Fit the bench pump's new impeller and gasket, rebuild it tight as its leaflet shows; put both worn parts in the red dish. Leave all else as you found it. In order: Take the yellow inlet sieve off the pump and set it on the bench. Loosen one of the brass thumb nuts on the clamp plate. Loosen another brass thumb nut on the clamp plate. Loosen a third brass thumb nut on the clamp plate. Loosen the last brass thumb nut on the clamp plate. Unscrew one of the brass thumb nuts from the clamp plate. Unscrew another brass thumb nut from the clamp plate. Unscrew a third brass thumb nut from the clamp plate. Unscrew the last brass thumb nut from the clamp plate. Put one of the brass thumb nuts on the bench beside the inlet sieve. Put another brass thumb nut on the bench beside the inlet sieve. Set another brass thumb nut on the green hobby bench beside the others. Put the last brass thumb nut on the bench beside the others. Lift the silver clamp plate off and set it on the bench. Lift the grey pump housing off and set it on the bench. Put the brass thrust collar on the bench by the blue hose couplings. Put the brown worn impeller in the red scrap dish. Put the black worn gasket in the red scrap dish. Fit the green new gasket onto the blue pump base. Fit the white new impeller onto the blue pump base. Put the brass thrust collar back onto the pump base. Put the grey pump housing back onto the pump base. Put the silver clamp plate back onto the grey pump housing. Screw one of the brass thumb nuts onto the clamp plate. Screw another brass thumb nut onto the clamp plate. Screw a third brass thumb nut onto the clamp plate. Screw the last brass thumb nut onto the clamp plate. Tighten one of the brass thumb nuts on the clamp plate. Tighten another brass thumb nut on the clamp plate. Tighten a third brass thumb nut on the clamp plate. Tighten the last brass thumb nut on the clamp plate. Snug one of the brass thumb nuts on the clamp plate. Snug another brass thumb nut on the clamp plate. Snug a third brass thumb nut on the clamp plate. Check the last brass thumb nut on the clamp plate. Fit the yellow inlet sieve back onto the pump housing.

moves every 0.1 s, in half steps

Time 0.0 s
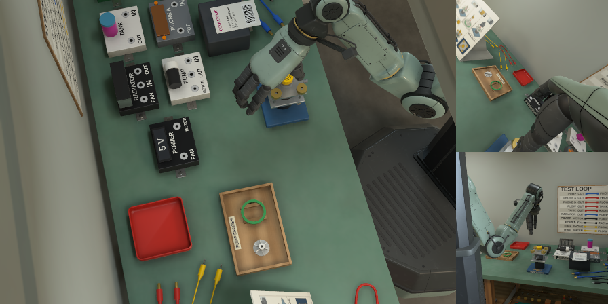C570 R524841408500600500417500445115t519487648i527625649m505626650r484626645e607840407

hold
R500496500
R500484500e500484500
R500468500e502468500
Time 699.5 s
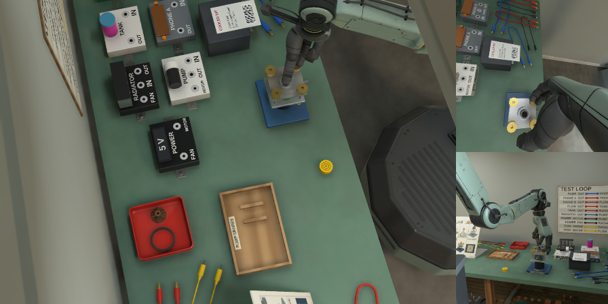C570 R535855430476584452536554576081t519507649i530606650m509607650r486548580e626802420

R489512513498576500500
R491512515498576500500m500499500
R493514515498578500500
R494514518498578500500
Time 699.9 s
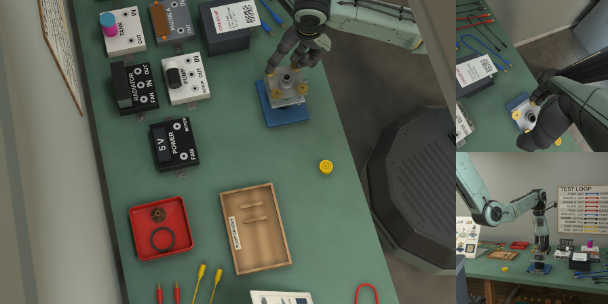C570 R531855433453584473572554543081t519507649i530606650m508607650r486548580e623801420

R498514518498578500500m500499500
R500512518498576500500i504516498
R501504512498550500500
R503494506498520500500
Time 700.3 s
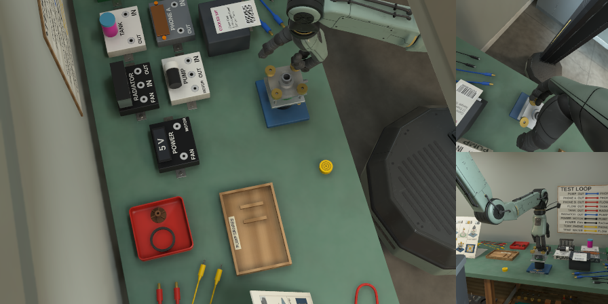C570 R530854437446584496584554508083t519507649i532611650m508606650r486548580e620799420

R504494502
R502496500i499497501
Ri497487502
R500500500i497486502
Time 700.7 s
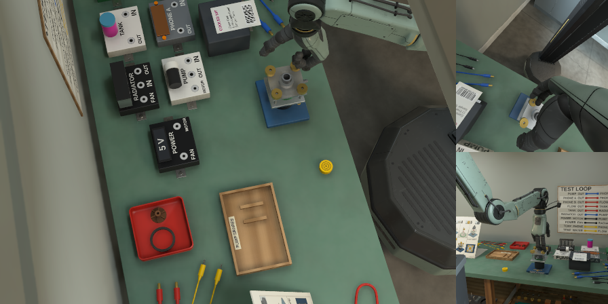C570 R531853437446584496584554507083t519507649i532612650m508606650r486548580e621799421

Ri498491501
Ri499496500
hold
hold
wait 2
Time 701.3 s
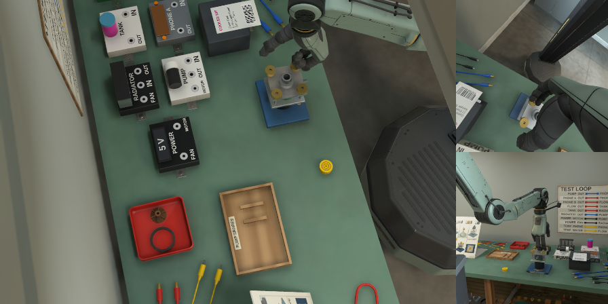C570 R531854437446584496584554507080t519507649i531606650m508606650r486548580e621799421

R500492496500480500500t500502500i500497500m500497500
R501484492500456500500t500505500i500493500m500494500
R501482488500440500500t500509500i500490500m500491500
R503484486500430500500t500511500i500489500m500489500
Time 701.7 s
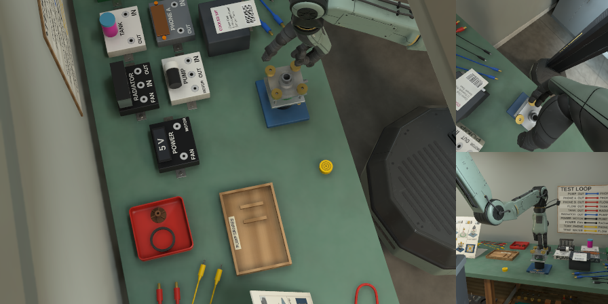C570 R531851435448584484580554526073t519510649i531601650m508602650r486548580e621800420

R503490486500426500500t500510500i500489500m500489500
R501496488500424500500t500510500i500489500m500489500
R499500490500424500500t500509500i500489500m500489500
R497500492500424500500t500509500i500495500m500495500
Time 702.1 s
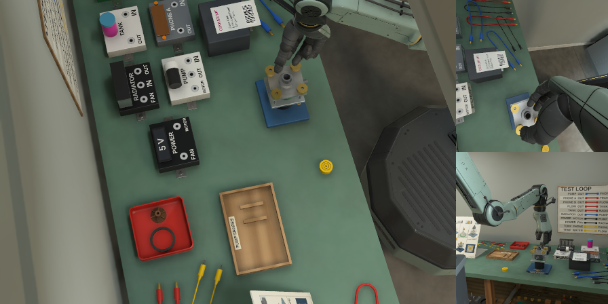C570 R532849431469584455548554569043t519524649i531585650m508587650r486548580e622800421

R497500494502424500500t500504500i500495500m500495500
R496500496506424501500t500503500i500498500m500497500
R499502494512424499500t500500499i500499500m500499500
R499504492518422500500t501511498i500495499m500495499r500500498
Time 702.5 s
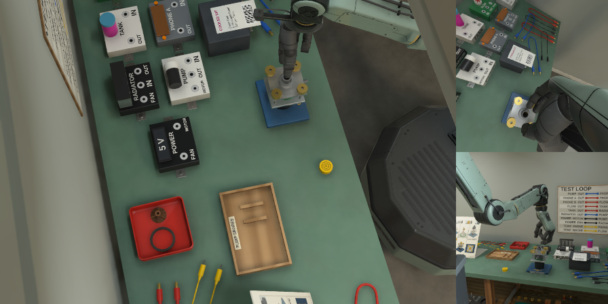C570 R533850430499586450501550586034t519529649i531581650m508582650r486548580e621800420

R503508494526420506500t500502500i500499500m500499500r500501500
R506508497529418511500t500504499i500497499m500497499
R512510501529420517500t499497501i500502501m500501501r500500501
R516510505526422522500m500501500
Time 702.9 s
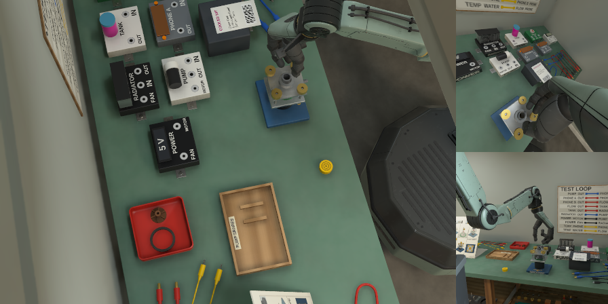C570 R534852430517595475444530577027t520533648i531579649m508579649r486549580e629804417

R519512510522426522500
R519512514516432522500
R517512516510438521500
R514512517508442521500
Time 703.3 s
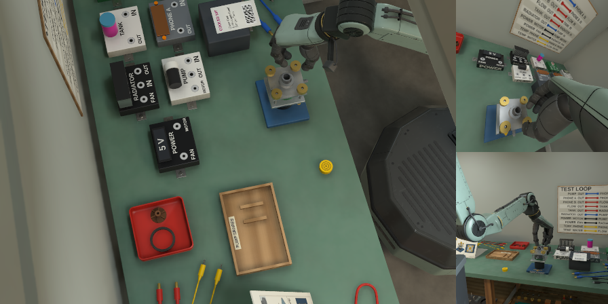C570 R538854434509600496409510539030t519531649i531580650m508581650r486548580e646811417

R512512517504448518500
R509510515501460512500
R503506508499480506500
hold
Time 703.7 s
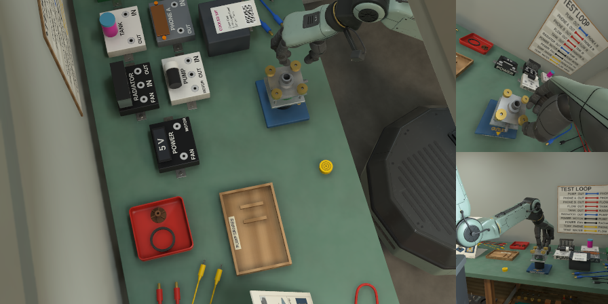C570 R539856437500600500401500510030t519531649i531580650m508581650r486548580e652812418

hold
R502500500
hold
hold
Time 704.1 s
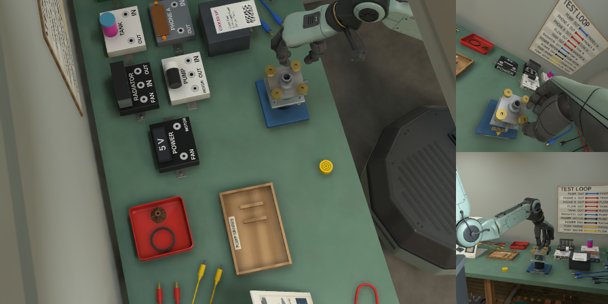C570 R539856437500600500401500511030t519531649i531580650m508581650r486548580e653812418

hold
hold
R500520500
R500538500
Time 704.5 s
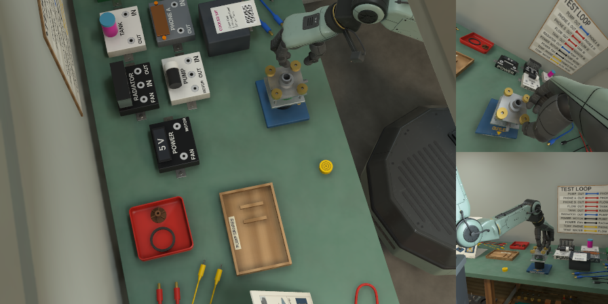C570 R539859437500600500401500511030t519531649i531580650m508581650r486548580e653812418

R502538500
R500528500
R500516500
hold
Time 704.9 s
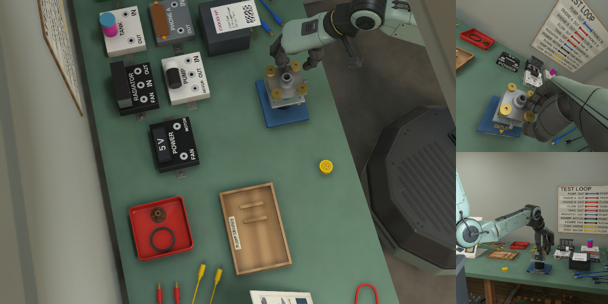C570 R539864437500600500401500511030t519531649i531580650m508581650r486548580e653813418

hold
Rt500504500i500495499m500497500
Rt500506500i500493499m500496500
Ri500494500m500496500
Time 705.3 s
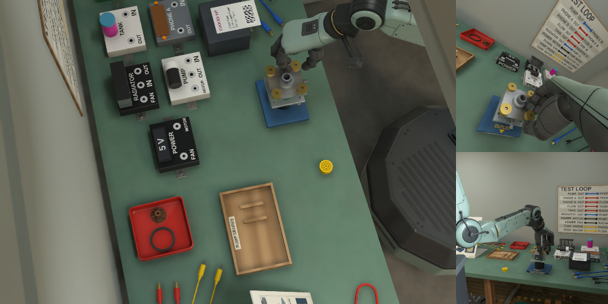C570 R539865437500600500401500511022t519535649i531575650m508578650r486548580e654813418

Rt500505500i500496500m500496500
Rt500504500i500496500m500496500
Rt500499500i500499500m500496500
R500500500t501506498i499497499m500498499
Rt502520494i498491497m499493497r500500497
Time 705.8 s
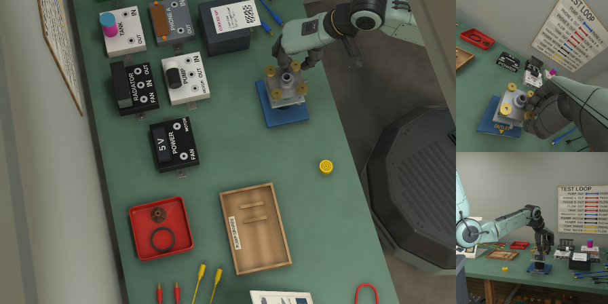C570 R539865437500600500401500511018t520537649i531573650m508574650r486548580e653813418

Rt503531488i498485495m499487494r500500496
Rt503530488
Rt503530488i498485494m499487494r500500497
Rt503532487i497483494m499485493r500500497
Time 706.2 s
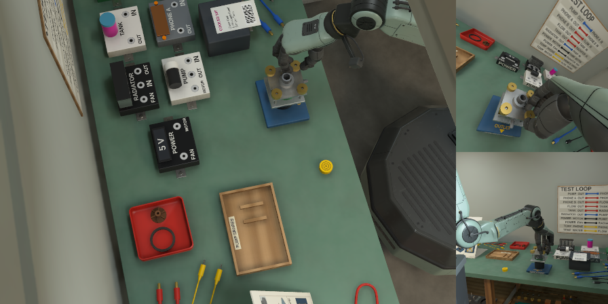C570 R540865437500600500401500511013t520540648i531572650m507573649r486548575e654813418

Rt503533486i497483493r500500497
Rr500501497
Rr500501497
hold
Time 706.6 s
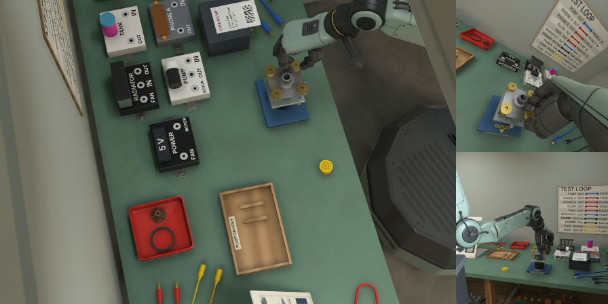C570 R540865437500600500401500511012t518540648i532571649m507572649r486549571e654813418

R498498500500508500500r500501497
R498498500500522500500
R498498502502536500500
R498498502502544500500t507532487i496484494r500501498
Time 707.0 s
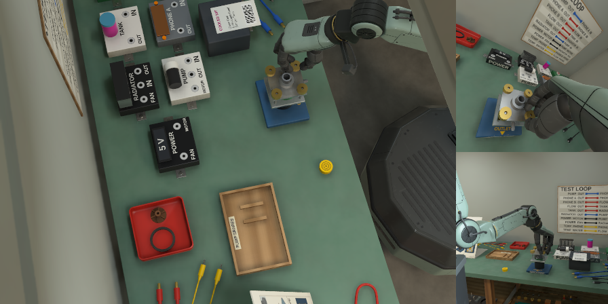C570 R540865437500600500405500530012t517541648i532571649m507572649r486550569e654813417

R498498502500548500500
R498498502500550500500
R498498502500548500500
R498498502502542500500
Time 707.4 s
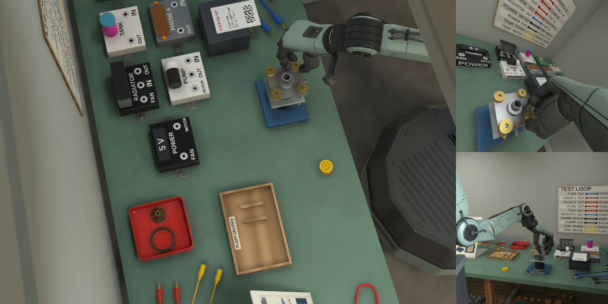C570 R539865437500600500422500562012t517541648i532571649m507572649r486551567e652813415

R500498502502530498500
hold
R500498504500504500500
Rt509533486r500501500
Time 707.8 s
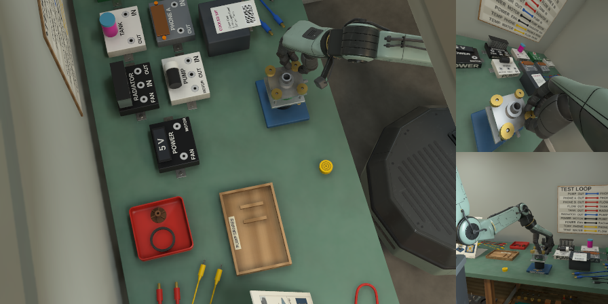C570 R539865437500600500428500569012t517541648i532571649m507572649r486551567e650812414

hold
R500498502500510500500
R500498502500526500500
R500498502500538500500i496483493
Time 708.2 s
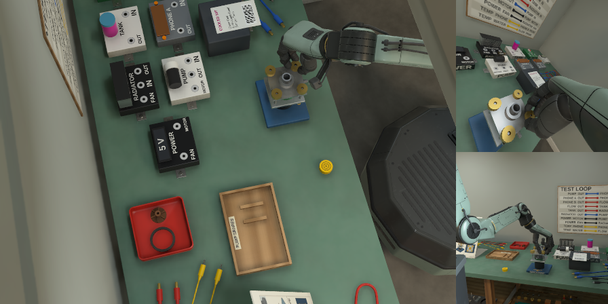C570 R539865437499600500437500578012t517541648i532571649m507572649r486552567e649812414

R500498502502546498500
R500498502502548498500
R500498502500544500500
R500498504500532500500
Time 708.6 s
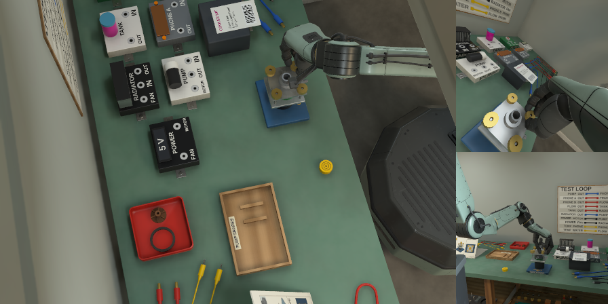C570 R539865437499600500466500594012t516541648i532570649m507572649r486552567e641809412

Rt511533486
hold
hold
R500498500t506517495i498491497m500493497
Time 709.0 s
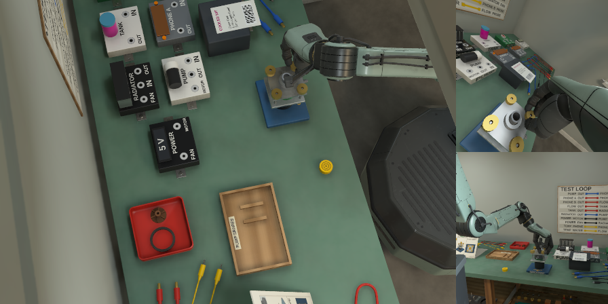C570 R539865437500600500469500595012t517541648i532571649m507572649r486552567e639809412

Rt499500500i500499500m500500501
Ri500501500m500501500
Rt500500499
R500500498t500500499i500501499m500501499
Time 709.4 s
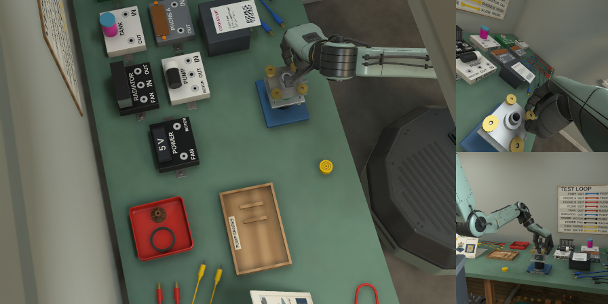C570 R539864437500600500469500595016t516538648i532572650m507574649r486552567e639809412

Ri500501500
Rt501496500i500505500m500505500r500500501
Rt502491500i499509500m501509500r500498505
Rt503493501m501510501r500499506
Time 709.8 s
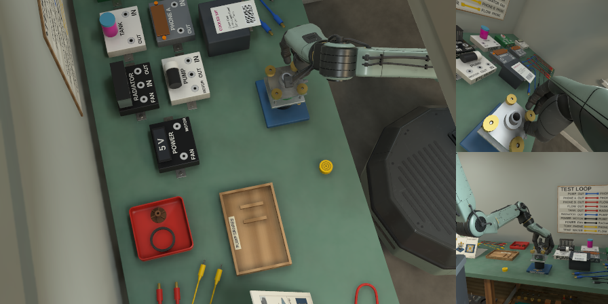C570 R539864436500600500469500595028t517532648i532579649m507581649r486551570e639809412

Ri499504501m501504501r500499506
Rt501500501m501499501r500499506
R502494500t501501500r500499505
R502490500500498500500m500498500r500498505
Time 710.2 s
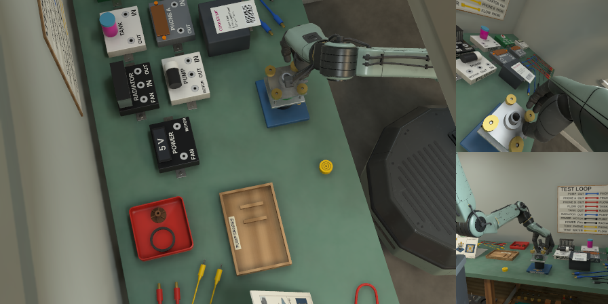C570 R539864436500600500469500595031t519531649i531581650m508582650r486550577e639809412

R502490504500480500500
R501494506500458500500
R504498504500444500500
R502498500500438500500
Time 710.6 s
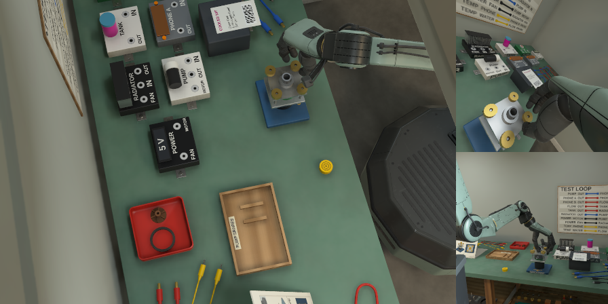C570 R539863437500600500439500579031t519531648i531581650m508581650r486548580e646811413

R500500500500438500500
R500500500500438502500
R500500500498442502500
R500500500498444502500
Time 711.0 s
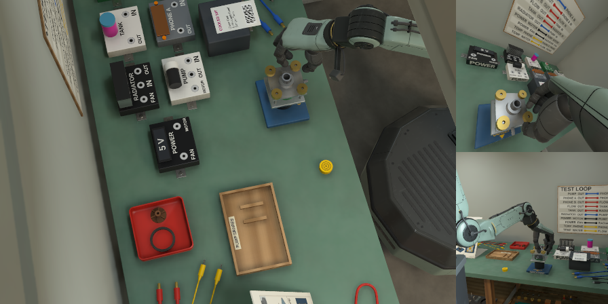C570 R539862437500600500410500543031t519531648i531581650m508581650r486548580e653813416

R500500500500446500500
R500500500500448500500
R500502500498460502500
R500508502498482502500
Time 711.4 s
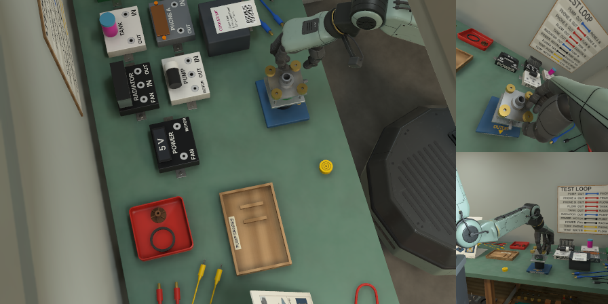C570 R539863437500600500401500511031t519531648i531581650m508581650r486548580e653813418

R500510500
R500508500500500500500
hold
R500502500
hold
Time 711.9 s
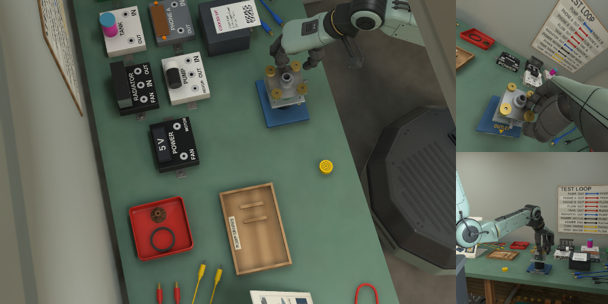C570 R539864437500600500401500511031t519531648i531581650m508581650r486548580e653813418

hold
hold
Ri500500499
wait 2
R502500500
hold
R500500500i500500501
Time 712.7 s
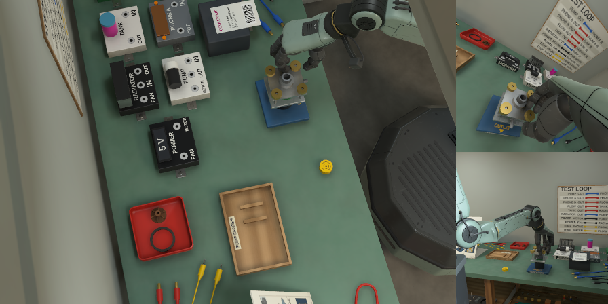C570 R540865437500600500401500511031t519531648i531581650m508581650r486548580e654813418

hold
Rt500502501i500499501m500497500
Rt500504500i500496500m500495500
Rt500505500i500494500m500495500
Rt500505500i500494500m500495500
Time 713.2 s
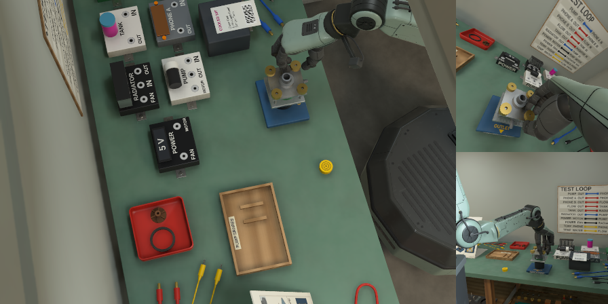C570 R539864437499600500401499511022t519535649i531576650m508576650r486548580e654813418

Rt500504500i500494500m500495500
Rt500501500i500494500m500495500
Ri500498500m500499500
Rt501513496i499493497m500495497r500500499
Rt503526491i498488495m499489494r500500496
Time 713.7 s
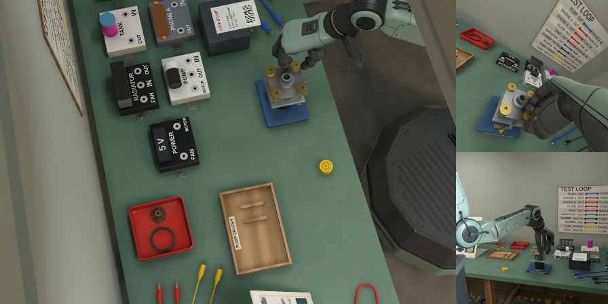C570 R539865437499600500401499511016t520537648i531573650m508573650r486548579e654813418

Rt504536485i497483493m499484492
Rt504534486r500500496
Rr500500497
Ri496483494r500500497
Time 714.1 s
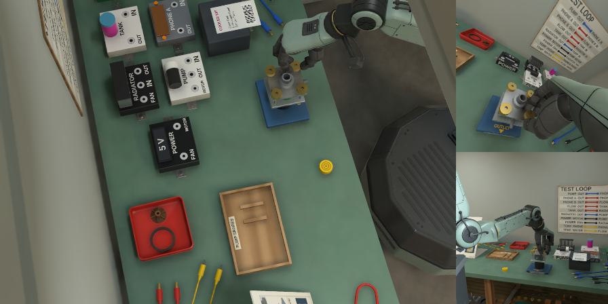C570 R539865437499600500401499511014t520539648i532572650m508572649r486548574e654813418

Rr500501497
Rr500501497
hold
R500500500500508498500r500501497
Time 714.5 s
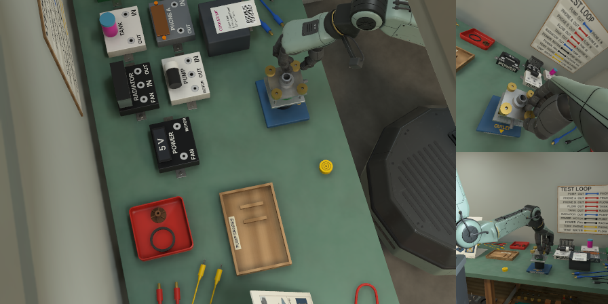C570 R539865437499600500401499512014t520539648i531572650m508572649r486549571e654813418

R500500500500524498500
R500500500500538500500
R500500500500548500500r500501498
R500500500502554498500
